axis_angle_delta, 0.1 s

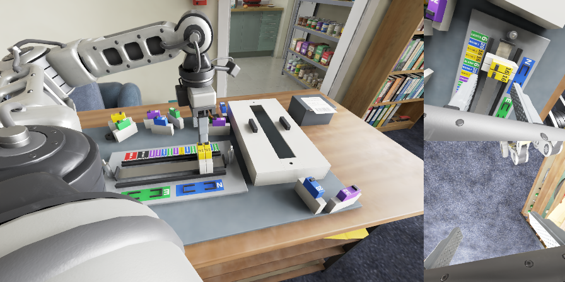R 298 -358 301, 0 0 -100, 0 100 0, 110. L 318 360 140, 0 1 -100, -43 -90 -1, 55. Base. Head 49 40. Camera 96 64 413, 51 58 -64, 75 -66 0

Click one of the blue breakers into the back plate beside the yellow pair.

right position: 0.0 0.0 0.0
left position: 1.2 0.8 0.7; rotation: 0.00 0.00 1.00 9.3
base: 0.0 0.0 0.0
head: -0.1 0.0
